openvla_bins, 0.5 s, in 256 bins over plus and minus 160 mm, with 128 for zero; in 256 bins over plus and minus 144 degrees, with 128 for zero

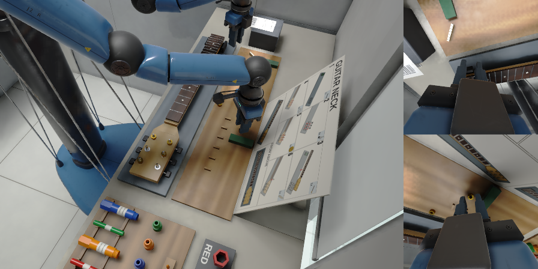R 127 -29 883, -4 57 82, 29 79 -54, 23. L 124 -346 1045, -3 57 82, -72 55 -42, 23. Base. Camera 742, 3 -57 -82

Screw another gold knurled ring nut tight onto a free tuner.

127 136 139 128 128 128 62 128 128 128 128 128 128 62 128 128 128
